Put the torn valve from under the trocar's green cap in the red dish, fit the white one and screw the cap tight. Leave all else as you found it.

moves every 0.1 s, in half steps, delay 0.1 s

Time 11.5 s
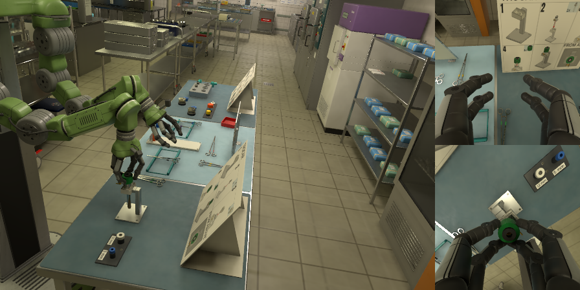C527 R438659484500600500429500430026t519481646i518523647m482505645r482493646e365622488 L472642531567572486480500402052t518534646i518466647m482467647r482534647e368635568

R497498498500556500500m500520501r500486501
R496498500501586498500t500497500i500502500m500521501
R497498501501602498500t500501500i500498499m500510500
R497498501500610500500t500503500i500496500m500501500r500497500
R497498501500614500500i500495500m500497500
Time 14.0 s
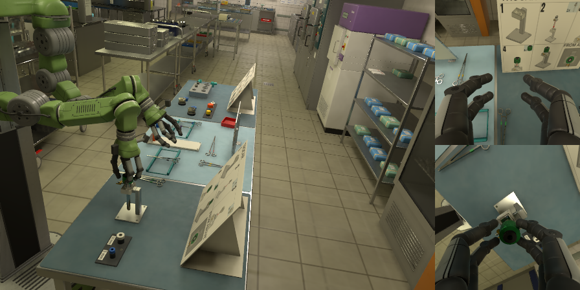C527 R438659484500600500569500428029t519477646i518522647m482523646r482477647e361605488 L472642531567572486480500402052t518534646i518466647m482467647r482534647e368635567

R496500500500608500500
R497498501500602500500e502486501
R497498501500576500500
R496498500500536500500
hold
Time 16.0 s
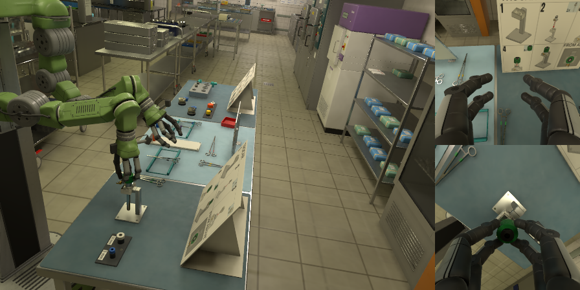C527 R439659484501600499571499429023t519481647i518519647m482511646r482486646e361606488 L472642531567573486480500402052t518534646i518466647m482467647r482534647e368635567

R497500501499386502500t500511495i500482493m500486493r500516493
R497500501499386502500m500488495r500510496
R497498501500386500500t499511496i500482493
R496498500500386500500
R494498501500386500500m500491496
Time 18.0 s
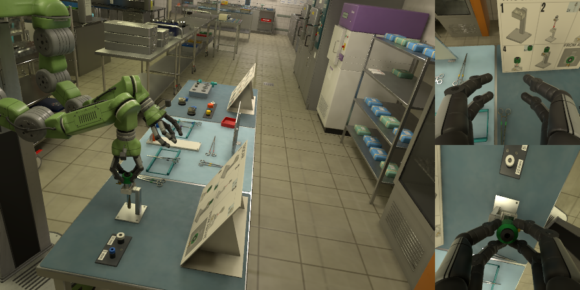C527 R439659484500600500403500475018t519483646i518517646m482506644r482493644e364619487 L472642531567573486480500402052t518534646i518466647m482467647r482534647e368635568

R497498498500410500500
R497498498500444500500
hold
Rt499510496i500484494m500495498r500505498
R497498498500500500500t499508497i500487495m501497499r501503499
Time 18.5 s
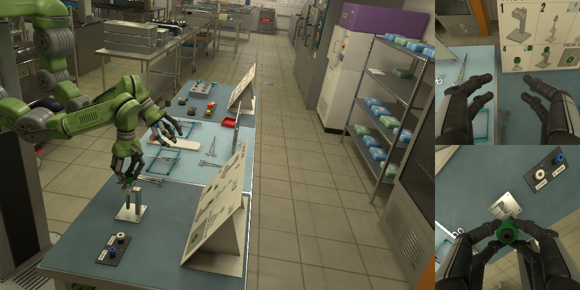C527 R439659484500600500430500429018t519483646i518517646m482507645r482492645e365620487 L472642531567572486480500402052t518534646i518466647m482467647r482534647e368635567

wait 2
Rt499507498i500490496m500498499r500502499
Rt500502499i500497499m500499500r500501500
R496498500500502500500t500499500i500501500m500501500r500499500
Rt500499500i500501500r500499500
Rt500499500i500502500m500502500r500498500
R497500498500506500500t500498500i500502500m500503500r500497500
R497500498500538500500t500495500i500505500m500509501r500491501
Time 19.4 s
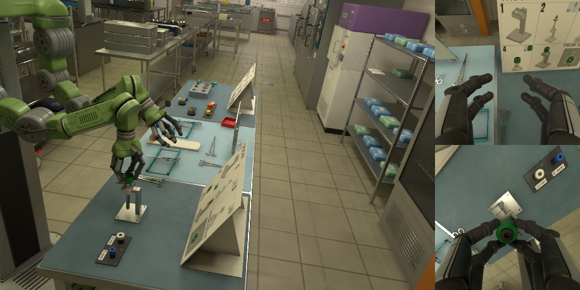C527 R439659484500600500429500429023t519480646i518519647m482507645r482491645e365620487 L472642531567572486480500402052t518534646i518466647m482467647r482534647e368635567

R497498498500572500500t499494500i500505500m500516501r500486501
R498498499501596498500i500502500m500513501r500484501
R497498501501608498500t499499500m500507501r500487501
R496498500500612500500t500502500r500496501
R497496501500614500500t500503500r500502501
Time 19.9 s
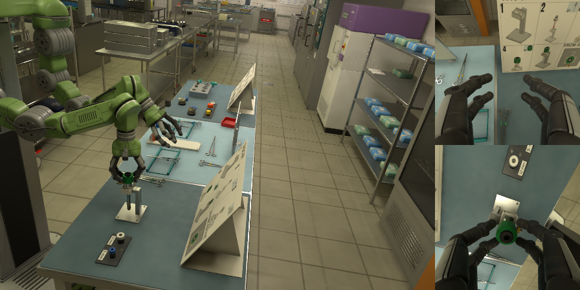C527 R439659484500600500403500478034t519474647i518523647m482522646r482477646e364618487 L472642531567573486480500402052t518534646i518466647m482467647r482534647e368635567

R497498501500614500500t500503500r500504500
R497498501500612500500
R496500500500612500500e500492500
R496498500500614500500
R497498501500614500500
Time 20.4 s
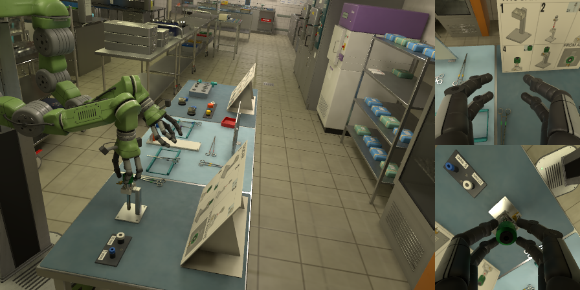C527 R439659484500600500439500580029t518478647i518523647m482522647r482477647e363615487 L472642531567572486480500402052t518534646i518466647m482467647r482534647e368635567

R497498501500614500500
R496498500500612500500
R497498498501612498500
R498498499501614498500
R497498501500614500500e498486499
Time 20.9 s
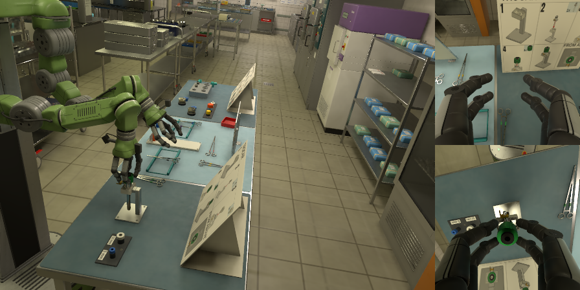C527 R439659484500600500539500592029t518478647i518523647m482522647r482477647e362610487 L472642531567572486480500402052t518534646i518466647m482467647r482534647e368635567

R497498501500612500500
R498498499500612500500
R496498500500614500500
R496498500499614497500
R496498500499614497500e500488500
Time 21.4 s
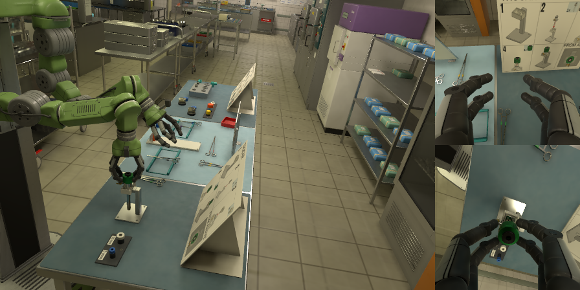C527 R439659484500600500599500513029t518478647i518523647m482522647r482477647e362605487 L472642531567573486480500402052t518534646i518466647m482467647r482534647e368635567

R497498501500612500500
R497498501500612500500e504490498
R497500501501614498500e504498500
R498498499501614498500e499502497
R497498498501612498500
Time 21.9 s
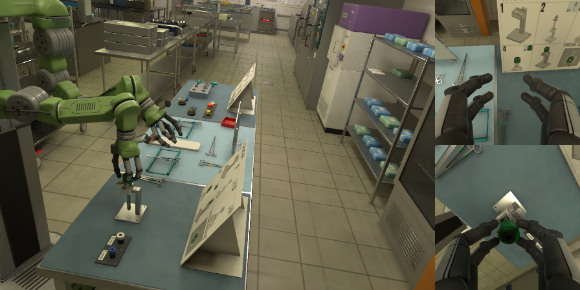C527 R439659484500600500561500421029t518478647i518523647m482522647r482477647e361602488 L472642531567573486480500402052t518534646i518466647m482467647r482534647e368635567

R496498500500604500500e503500499 Le503498499
R496498500500592500500
R497498501500556500500
R497498501500520500500
hold
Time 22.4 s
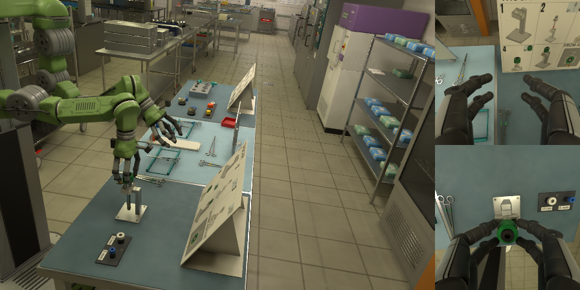C527 R439659484500600500482500402029t518478647i518523647m482522647r482477647e361601487 L472642531568572486480500402052t518534646i518466647m482467647r482534647e368635568

hold
R498500499t500503500i500497500m500497500r500503500
R499500497t500505500i500495500m500495500r500505500
Rt500505500i500495500m500495500
R498498499t500505500i500495500m500495500r500505500
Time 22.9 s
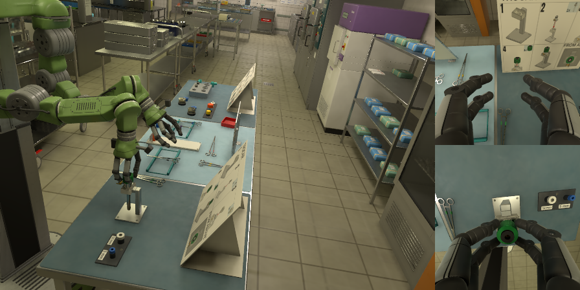C527 R439659484500600500481500402024t518480647i518521647m482520647r482479647e362601487 L472642531567572486480500402052t518534646i518466647m482467647r482534647e368635568

R497498501500498500500t500502500i500495500m500495500r500505500
R497498501500492500500t500499500i500495500m500495500r500505500
R496498500500462500500t500501500i500499500m500499500r500501500e503514499 Le503498499
R496498500500428500500t500506498i500493497m500494497r500507497
R497498501500404500500t500510497i500488495m500488495r500512495
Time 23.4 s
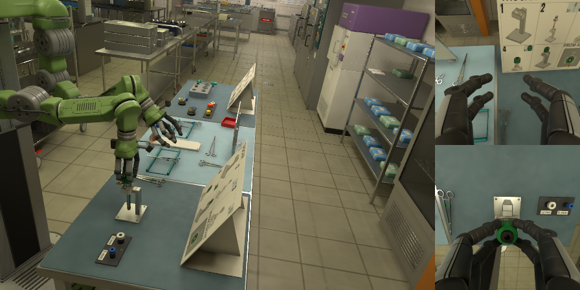C527 R439659484500600500493500400018t518483647i518516647m482515647r482483647e362602487 L472642531568572486480500402052t518534646i518466647m482467647r482534647e368635568

R497498501500392500500t500512495i500482492m500484493r500517493
R497498501500388500500
R496498500500388500500m500488495r500513495
R496498500500386500500
R497498501500386500500
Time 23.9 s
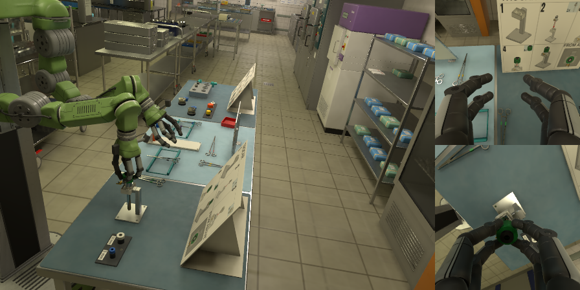C527 R439659484500600499584499445013t519486646i518515646m482512645r482487646e362607488 L472642531567573486480500402052t518534646i518466647m482467647r482534647e368635568

R497498501500386500500
R497498501500386500500
R496498500500386500500
R496498500499386502500
R496498500499386502500
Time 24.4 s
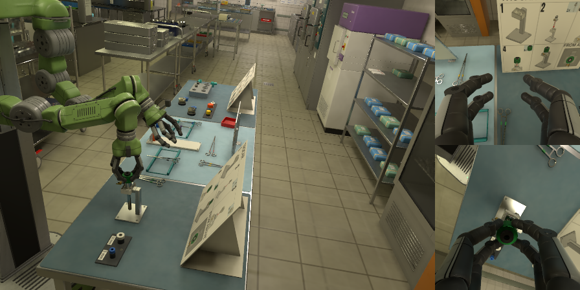C527 R439659484501600500593499536013t519486646i518515646m482512645r482487646e362611487 L472642531567573486480500402052t518534646i518466647m482467647r482534647e368635568

R497498501499386502500
R498498499500386500500
R496498500500386500500
R496498500500386500500
R496498500499388502500
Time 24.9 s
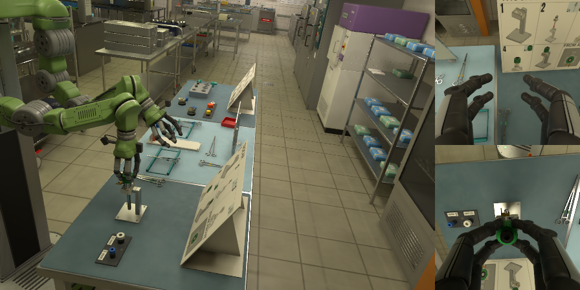C527 R439659484501600500505500600013t519486646i518515646m482512645r482487646e363614487 L472642531567573486480500402052t518534646i518466647m482467647r482534647e368635568

R497498498499386502500
R497498498500386500500
R496498500500386500500
R496498500500386500500
R497498498500386500500
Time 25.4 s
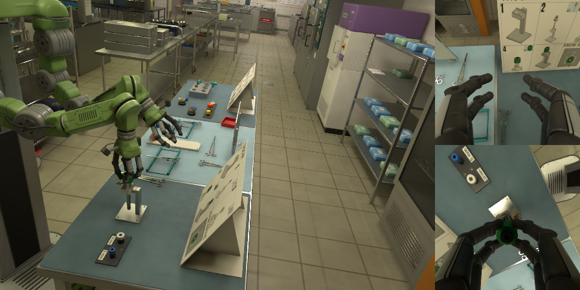C527 R439659484500600500423500563013t519486646i518515646m482512645r482487646e364617487 L472642531567572486480500402052t518534646i518466647m482467647r482534647e368635568

R497498498500388500500
R496498500500386500500
R497498498498388499500
R498498499498396499500
R497494501500408500500
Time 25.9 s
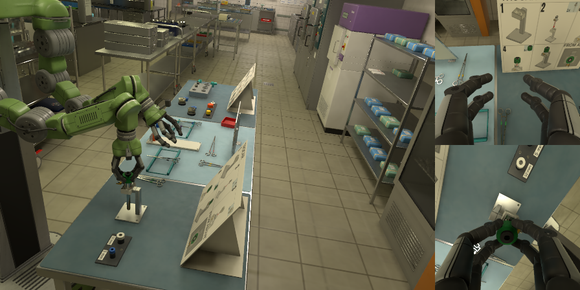C527 R439659484500600500410500457013t519486646i518515646m482512645r482487646e365620487 L472642531567572486480500402052t518534646i518466647m482467647r482534647e368635568

R496484500500444500500t499511496i501483493m501489496r501513495
R497470498500480500500i501484494m501489496r501513495
R497452501i501483493m501489496r501512495
R497444501i501484493m501489495r501512495
R494460501i501483493m501488495r501512495
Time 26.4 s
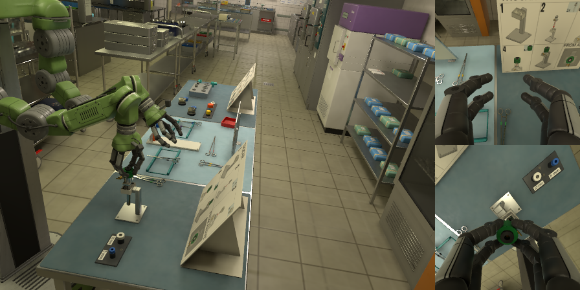C527 R439652484500600500430500429013t519486646i518515646m482512646r482487646e366617487 L472642531567573486480500402052t518534646i518466647m482467647r482534647e368635568

Ri501483493m501488495r501512495
Ri501484493m501489495r501512495
Ri501484493m501489495r501512495
Ri502483493m502489495r502512495
Ri502483493m502489496r502512495
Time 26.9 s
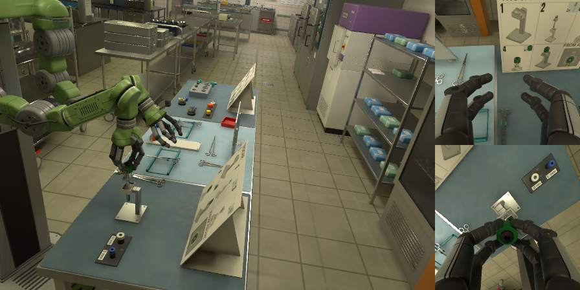C527 R439649484500600500430500429012t519486646i518515646m482512645r482487646e367614487 L472642531567573486480500402052t518534646i518466647m482467647r482534647e368635568

R496498500t498511495i502484493m502489496r502512495 Le496488502
R496512500i502484493m502489496r502512495
R496528500i502484493m502489495r502512495
R497536498i502483493m502488495r502512495
R498528499i502483493m502488495r502512495
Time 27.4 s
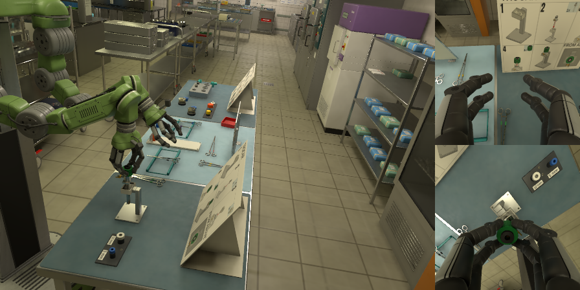C527 R439653484500600500430500429012t519486646i518515646m482512646r482487646e366616487 L471642531568572486480500402052t518534646i518466647m482467647r482534647e367633568

R498522499i502483493m502488495r502512495
R497520501i502483493m502488495r502512495
R496512500i502483493m502488495r502512495
Ri502484493m502489495r502511495
Ri502484494m502489496r502511496
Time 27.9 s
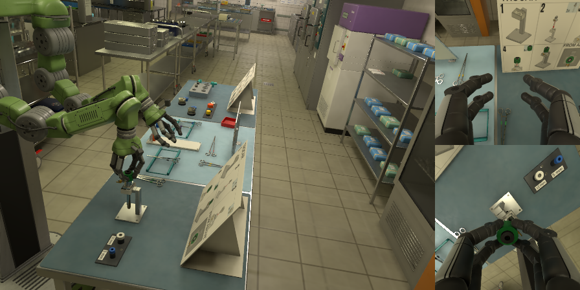C527 R439657484501600500430500429012t519486646i518514646m482512645r482487645e366619487 L471642531568572486480500402052t518534646i518466647m482467647r482534647e367633568

R497508498i502485494m502489496r502512496
Ri502485494m502489496r502512496
Ri502484493m502488495r502512495
Ri502483492m502489495r502512495
Ri502484493m502489495r502512495
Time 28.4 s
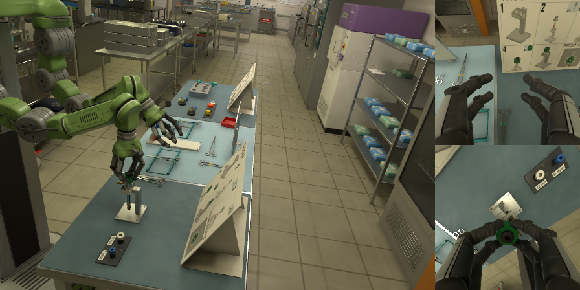C527 R439659484500600500430500429012t519486646i518515646m482512646r482487646e365620487 L472642531567573486480500402052t518534646i518466647m482467647r482534647e367633568

Ri502484493m502489495r502512495
Rt499509496i502487494m502490496r502510496
Rt500504499i501494498m501496499r501504499
Rt500499500i500501500m500501500r500499500
R496498500t500499500m500501500r500499500
Rt499498500i500501500m500502500r500499500
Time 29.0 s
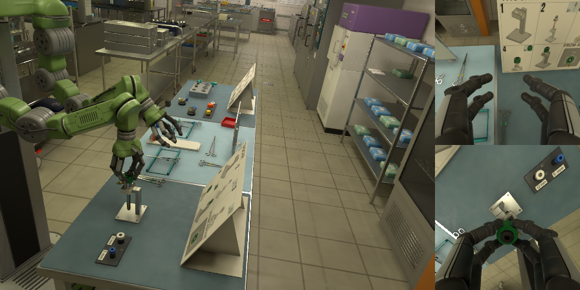C527 R439659484500600500430500429016t519485646i518516646m482513646r482486646e365620487 L472642531567572486480500402052t518534646i518466647m482467647r482534647e367633568

R497498501500502500500t499498500i500502500m500502500r500498500
R497498501500504500500t499496500i500504500m500505500r500495500
R497498501500518500500t500494500i500506500m500509500r500492500
R496498500500540500500t500494500m500509500r500492500
R496500500500572500500t500497500i500502500m500505501r500496501
R496498500498598499500m500501501
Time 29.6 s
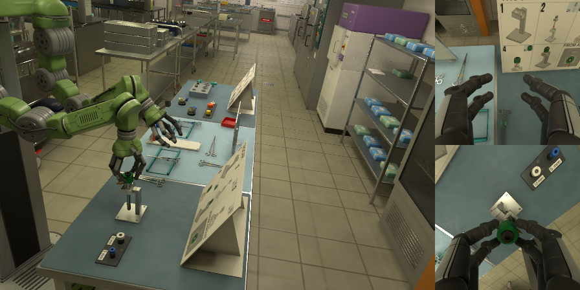C527 R439659484500600500420500440028t519478646i518522646m482521646r482478646e365619487 L472642531567573486480500402052t518534646i518466647m482467647r482534647e367633568

R496498500500610500500
R496498500501612498500
R498498499501612498500
R498498499500612500500
R497498501500612500500
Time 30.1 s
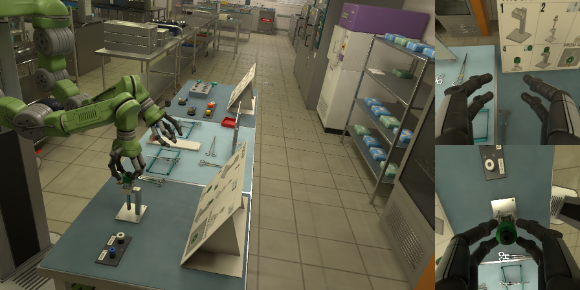C527 R439659484500600500403500523030t519477646i518522646m482523647r482477647e364616487 L472642531567572486480500402052t518534646i518466647m482467647r482534647e367633568

R496498500500612500500e500492500 Le503498499
R496498500500596500500
R498498499500572500500
R497500501500542500500
R497498501
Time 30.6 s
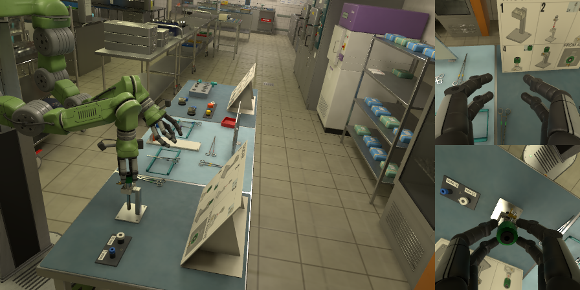C527 R439659484500600500462500592030t519477646i518522646m482522647r482477647e364614487 L472642531567573486480500402052t518534646i518466647m482467647r482534647e367633568

hold
R497498498500500500500
hold
Rt500501500i500499500m500498500r500502500
R497498501t500505500i500495500m500495500r500506500
R500498500m500495500
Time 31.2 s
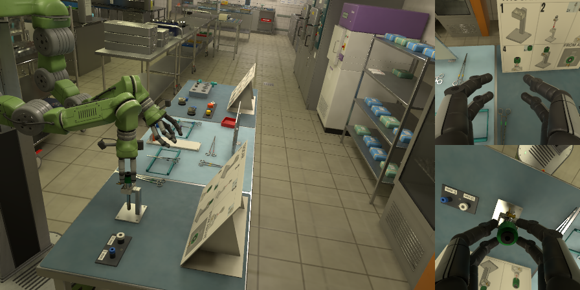C527 R439659483500600500474500596030t519477646i518522646m482522647r482477647e364613487 L472642531567572486480500402052t518534646i518466647m482467647r482534647e367633568

Rt500505500i500495500m500495500r500506500
R498500499500498500500t500505500i500495500m500495500r500506500
Ri500498500m500495500r500506500
R498498499501498498500t500499500i500501500m500497500r500501500
R497498501501482498500t500503498i500493497m500494497r500506497
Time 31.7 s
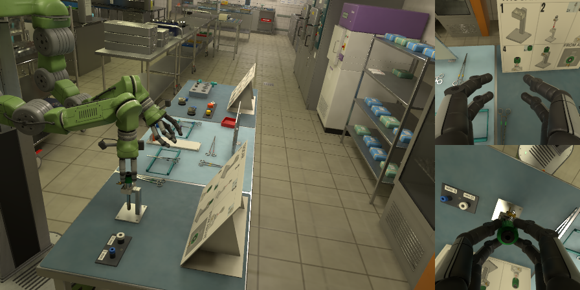C527 R440659484500600500473500596018t519484647i518517647m482516647r482485647e364613487 L472642531567572486480500402052t518534646i518466647m482467647r482534647e367633568

R497498501500458500500t500508497i500486495m500488495r500512495
R498498499500428500500r500512495
R498498499500402500500t499508497
R496498500500390500500t499508497i500487495m500488495r500513495
R496498500498388499500t499509496i500485494m500486494r500514494
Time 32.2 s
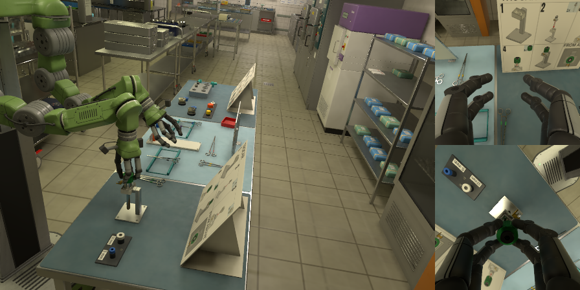C527 R440659484500600500430500572014t519485646i518515646m482513646r482487646e365614487 L472642531567572486480500402052t518534646i518466647m482467647r482534647e367633568

R497498501500388500500t500510496r500515493
R497498501500386500500
R497498498500386500500i500485494
R497498498500388500500
R497498498500406500500
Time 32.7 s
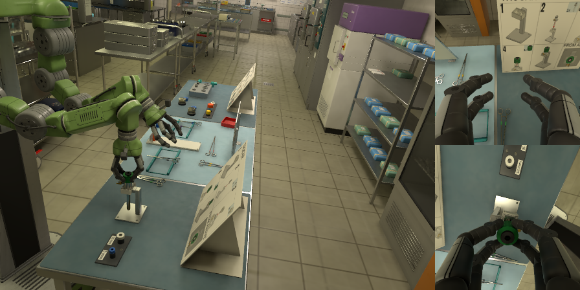C527 R440659484500600500403500476013t519486645i518515646m482512646r482488646e365617487 L472642531567572486480500402052t518534646i518466647m482467647r482534647e367633568

R498496499500428500500
R498486499500458500500
R496474500
R496456500501498498500t499507497i500487495m500488495r500512495
R496446500t499505498i500490496m500491496r500509496
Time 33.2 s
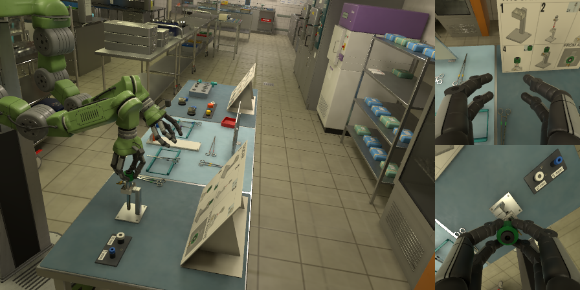C527 R440657483500600500430500429013t520487645i518515646m482512646r482488646e366617487 L472642531567573486480500402052t518534646i518466647m482467647r482534647e367633568

R497458501
hold
R497496501
hold
R497498498
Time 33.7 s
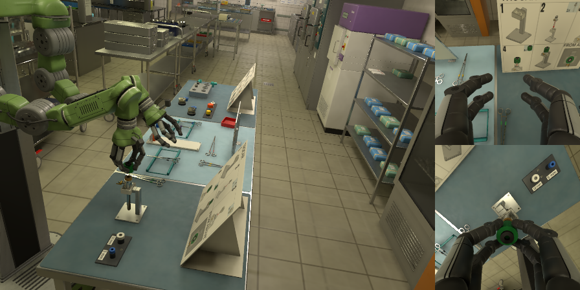C527 R440649484500600500430500429013t519486646i518515646m482512645r482487646e367612487 L472642531568572486480500402052t518534646i518466647m482467647r482534647e367633568

R492496483498508496500 L492494490500502500500
R489496465496518491500 L486488477500506500500
R485496445498526485500 L482486469500508500500
R484494433497530482500 L481488467500510500500
R480494430496532481500 L477494462500512500500
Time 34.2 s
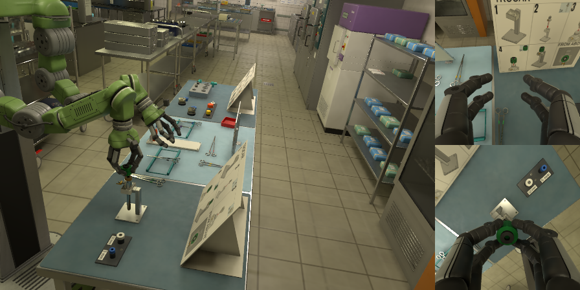C527 R439648477506600498422504437013t519486646i518515646m482512645r482487646e364616484 L470641527567573484476500403052t518534646i518466647m482467647r482534647e367632567

R480496430496534481500 L472500454500514500500
R478496431496534481500t499507497i500487495m500489495r500513495 L471504453500514500500
R476494433496534481500t499509496i500486494m500487494r500514494 L471504453500514500500
R475494434496534481500i500485494m500486494r500515494 L468506453500516500500
R473496435497534479500 L468508453500516500500
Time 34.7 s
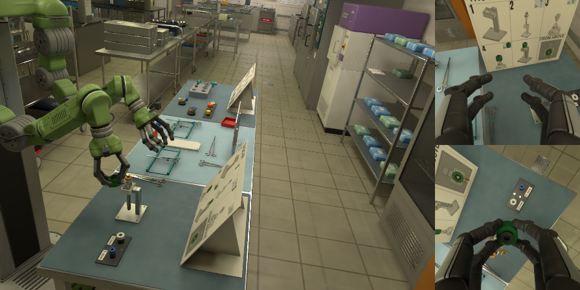C527 R434647458523597490409518463013t519486646i518515646m482512645r482488646e355625478 L463641515565573476465501406052t518534646i518466647m482467647r482534647e365633565

R471496434497532479500 L467508455499514502500
R470496436496532481500 L466510457499514502500
R469496437496534481500 L464510456500516500500
R466496438497532479500t499508497i500487495m500488495r500513494 L463510457500516500500
R464494437495532478500t499509497i500485495m500487495r500515494 L463510457500516500500
